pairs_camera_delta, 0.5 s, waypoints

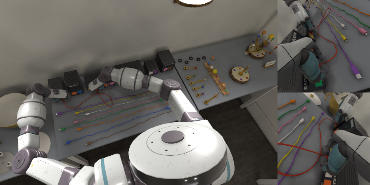R -331 -12 1371, -2 33 94, -97 23 -11, 5, tips 24 40 134, 26 77 135, 9 55 93. L -582 59 1314, -19 38 91, -90 30 -31, 5, tips 24 -40 133, 26 -77 135, 9 -55 93. Base. Camera 1269, 7 -47 -88

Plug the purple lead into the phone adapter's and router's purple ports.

R: position x=+82 y=+8 z=-17 rotation rx=-1.7 ry=+7.5 rz=+14.9 grip=-1 thumb thumb_x=+0 thumb_y=-1 thumb_z=+0 index index_x=+0 index_y=+0 index_z=+0 middle middle_x=+0 middle_y=+0 middle_z=+0 | L: position x=+6 y=+25 z=-32 rotation rx=+1.0 ry=-8.1 rz=-16.0 grip=+1 thumb thumb_x=+0 thumb_y=+0 thumb_z=+0 index index_x=+0 index_y=+0 index_z=+0 middle middle_x=+0 middle_y=+0 middle_z=+0 | base forward=+0 left=+0 turn_left=+0.0
